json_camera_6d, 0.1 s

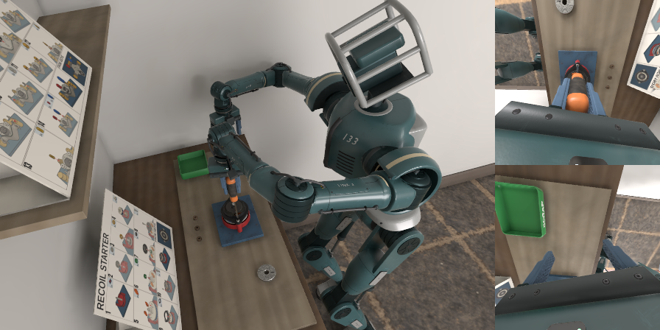R -78 -115 1441, 9 74 67, 83 -42 36, 92. L -48 76 1119, 11 76 64, -99 10 5, 29. Base. Camera 1030, -10 -74 -67
{"right": {"position": [-0.078, -0.115, 1.441], "rotation": [-0.546, -0.527, 0.652, 0.833, -0.423, 0.356], "gripper": 0.092}, "left": {"position": [-0.048, 0.076, 1.119], "rotation": [0.033, 0.643, -0.765, -0.993, 0.105, 0.046], "gripper": 0.029}, "base": [0.000, 0.000, 0.000]}

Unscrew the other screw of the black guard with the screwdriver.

{"right": {"position": [-0.078, -0.109, 1.435], "rotation": [-0.557, -0.521, 0.647, 0.826, -0.430, 0.364], "gripper": 0.092}, "left": {"position": [-0.048, 0.075, 1.118], "rotation": [0.036, 0.643, -0.765, -0.993, 0.107, 0.044], "gripper": 0.001}, "base": [0.000, 0.000, 0.000]}
